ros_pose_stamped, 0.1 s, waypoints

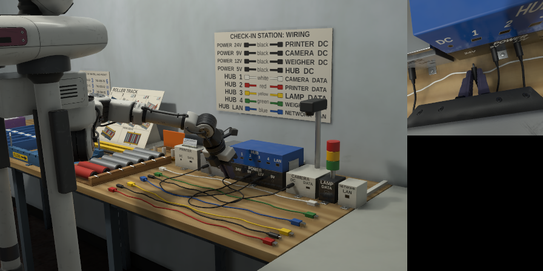R 847 0 38, 50 0 -87, -1 -100 -1, 11. Base. Camera -360 -1030 523, 71 67 -21, 68 -73 -4
pose: {position: {x: 0.8466, y: 0.0001, z: 0.0379}, orientation: {x: -0.966, y: 0.005, z: -0.259, w: 0.002}}
gripper: {position: 0.0112}
base: {forward: 0.0000, left: 0.0000, turn_left: 0.000}

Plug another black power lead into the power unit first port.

pose: {position: {x: 0.8566, y: -0.0004, z: 0.0373}, orientation: {x: -0.965, y: 0.010, z: -0.262, w: -0.002}}
gripper: {position: 0.0002}
base: {forward: 0.0002, left: -0.0006, turn_left: 0.001}
